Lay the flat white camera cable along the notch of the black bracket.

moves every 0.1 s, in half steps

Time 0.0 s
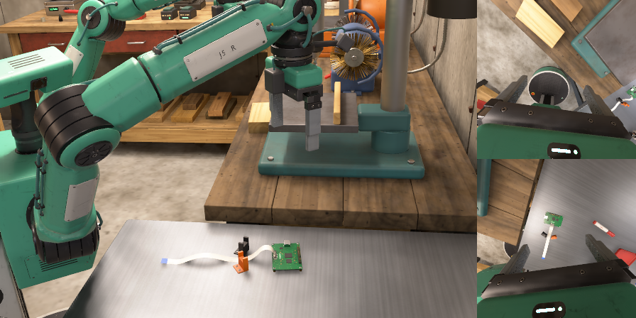C526 R518594464500600500542500409110e437571431 L491589590500600500541500409110e405566608

R496498501500500500494 L496498501
R486508501500502500500e499508486
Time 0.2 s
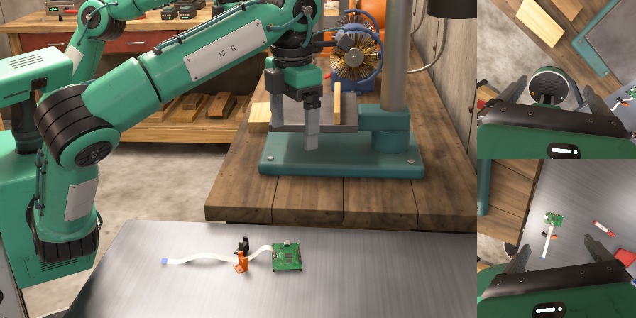C526 R518594464500600500542500409104e437571431 L491589590500600500541500409110e405566608

R467522504500506500490e491522464
R447538505500508500500e478530448
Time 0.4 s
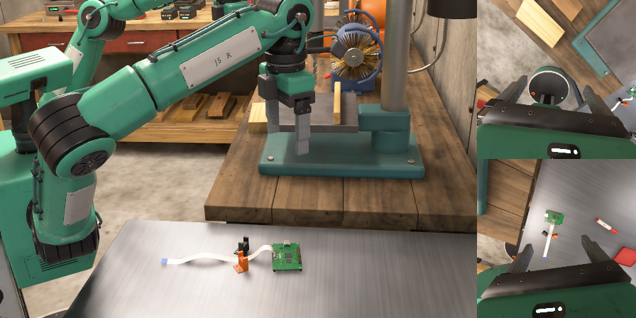C526 R514597465500600500539500408095e436573427 L491589590500600500541500409110e404566608

R433550506500512500490 L497498500
R423558506500514503500
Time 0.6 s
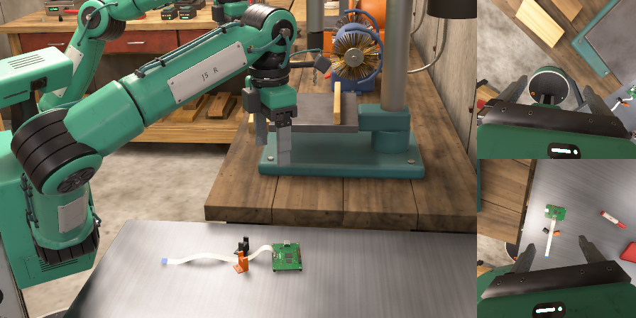C526 R506604465500600499535499406085e432576421 L491589590500600500541500409110e405566608

R418560507500514503490
R418562507500514503500
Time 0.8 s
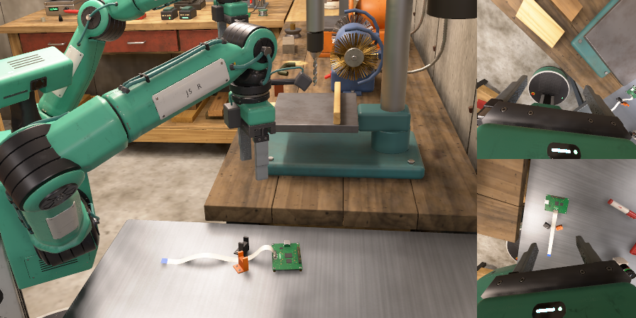C526 R498610465499600499530499405075e426579416 L491589590500600500541500409110e405567608

R418562507501514502490
R417562506501514502500
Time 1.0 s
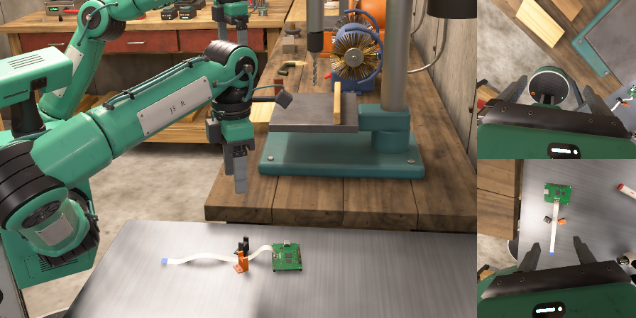C526 R490618466499600500525500403065e421583410 L491589590500600500541500409110e405567608

R417560506500514503490e451528465
R418560507500514503500e452526470
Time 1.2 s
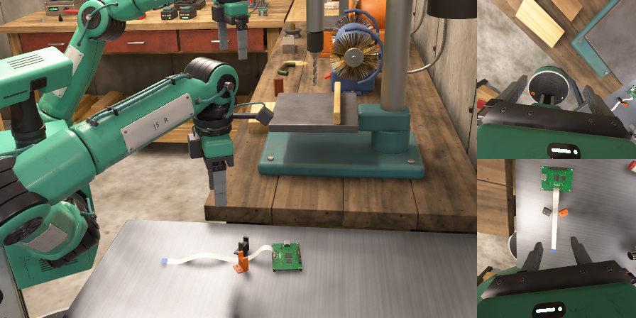C526 R481624466498600499520500402055e416586406 L491589590500600500541500409110e405567608

R418560507500514503490e452528472 L497500503
R418562507501514502500
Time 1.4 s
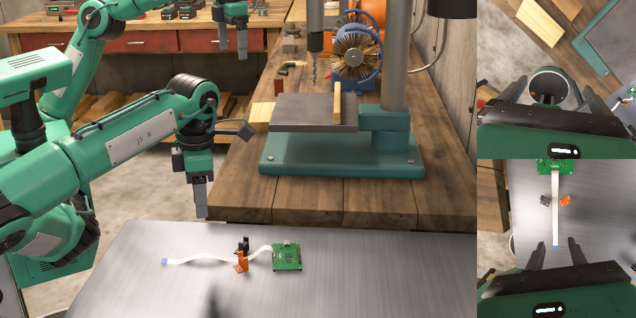C526 R472631467498600500514500401045e410589403 L491590590500600500541500409110e405566608

R418562507500514503491
R425562507500512503500
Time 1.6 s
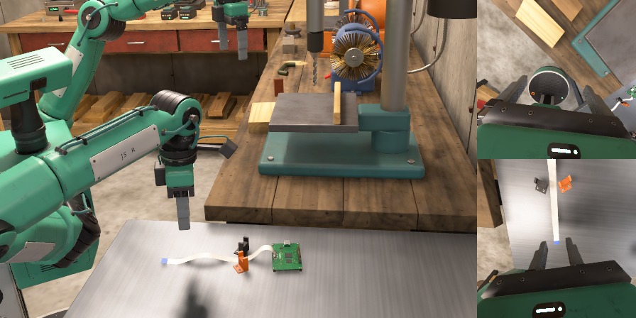C526 R464638467497600500509500400036e405593400 L491589590500600500541500409110e405567608

R435562506500512503500
R453560505500510500500
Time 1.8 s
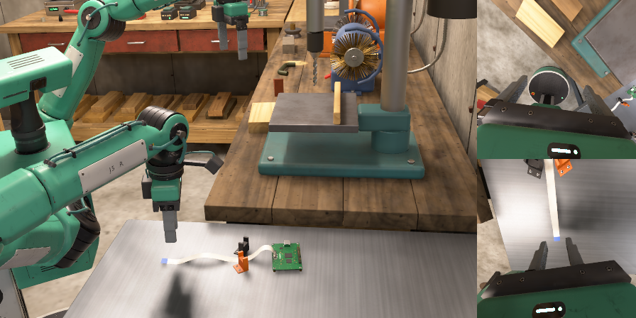C526 R458645468497600500505500400036e400596398 L491589590500600500541500409110e405567608

R468558503500504500500
R483552501
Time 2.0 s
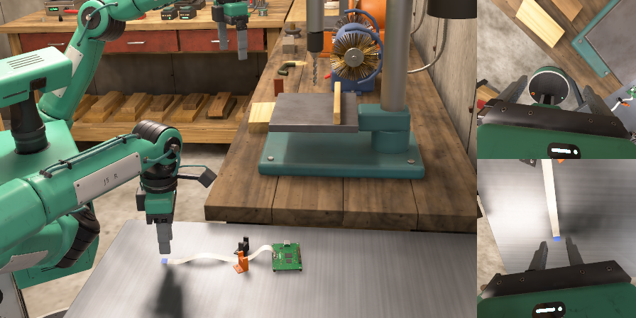C526 R455652468497600500504500400036e398598397 L491589590500600500541500409110e405567608

R493542501
R498526501
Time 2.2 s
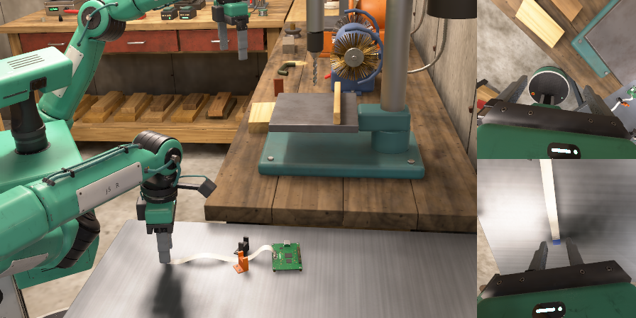C526 R455656468496600500504500400036e399600396 L491590590500600500541500409110e405567608

hold
hold
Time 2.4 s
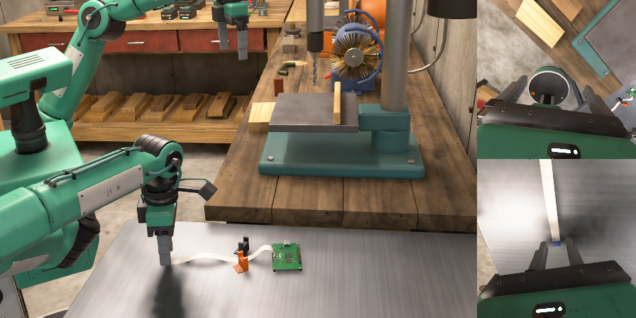C526 R455657468497600500504500400036e399600396 L491590590500600500541500409110e405567608

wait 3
R496496501
hold
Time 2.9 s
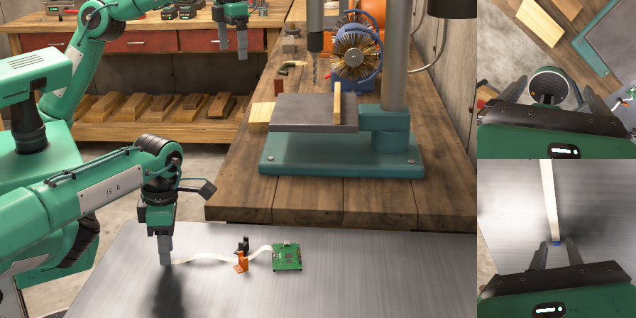C526 R455656468497600500504500400036e399600396 L491590590500600500541500409110e405567608

hold
hold
R498500501
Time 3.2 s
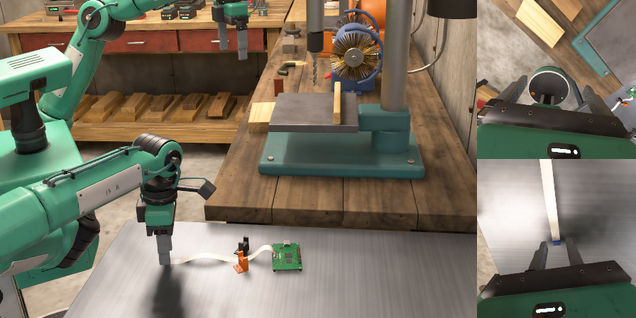C526 R455656468497600500504500400036e399600396 L491590590500600500541500409110e405567608

R498502501500502500500
R498506501
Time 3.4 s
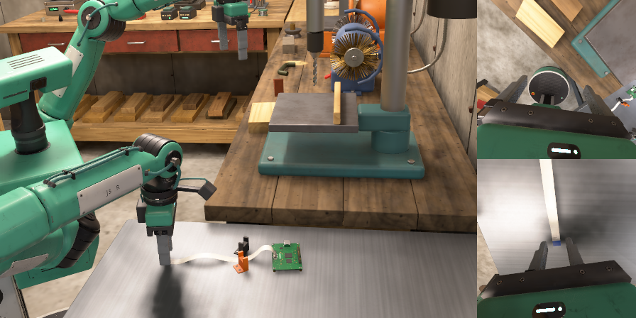C526 R455657468497600500504500400036e399600396 L491590590500600500541500409110e405567608

R500508500500502500500
R500510500500502500500
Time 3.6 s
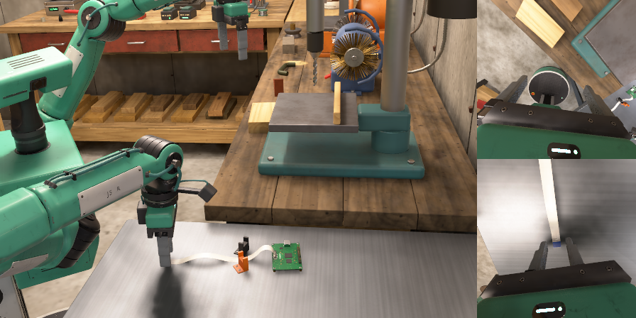C526 R455658468496600500503500400036e399600396 L491589590500600500541500409110e405567608

R500510500
R498508501500502500500
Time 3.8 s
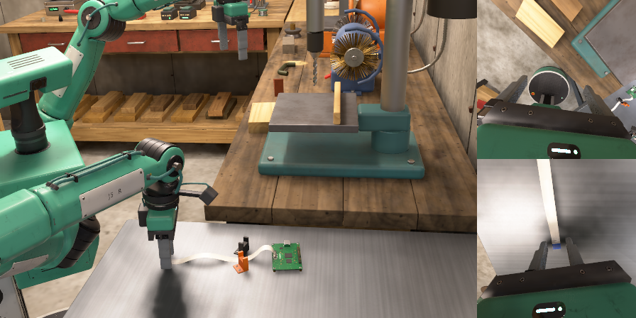C526 R455659468496600500503500400036e399600395 L491590590500600500541500409110e405567608

R498508501
R497508500
